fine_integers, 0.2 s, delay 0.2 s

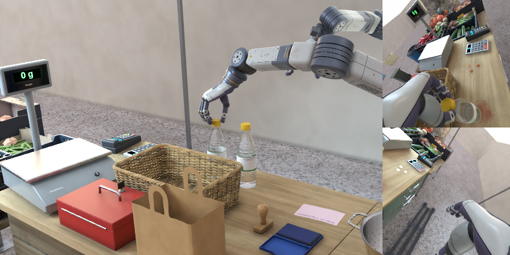R 531 95 310, 0 0 -100, 100 0 0, 96, tips 15 -12 123, 21 106 124, 4 106 125, -13 107 122, -28 104 102. L 657 458 218, 1 0 -100, -83 -56 0, 27, tips 15 -23 125, 21 -63 126, 4 -67 125, -12 -62 122, -28 -63 109. Base. Camera -290 1642 705, 63 -71 -32, -76 -65 -6
53071,9469,31004,-22221,-22204,-8,9600,1492,-1201,12307,2112,10562,12425,394,10631,12533,-1256,10666,12164,-2815,10434,10224,65731,45825,21837,-27698,14806,-118,2672,1477,-2294,12469,2101,-6260,12579,411,-6673,12469,-1238,-6157,12178,-2778,-6329,10917,0,0,0

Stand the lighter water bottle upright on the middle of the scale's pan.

53074,9472,31002,-22221,-22204,-7,9600,1492,-1200,12307,2112,10562,12425,393,10631,12533,-1256,10666,12164,-2815,10434,10224,65735,45823,22438,-27698,14807,-113,827,1621,-3617,12162,2100,-5882,12427,411,-6210,12436,-1238,-5965,12175,-2771,-6145,10917,0,0,0
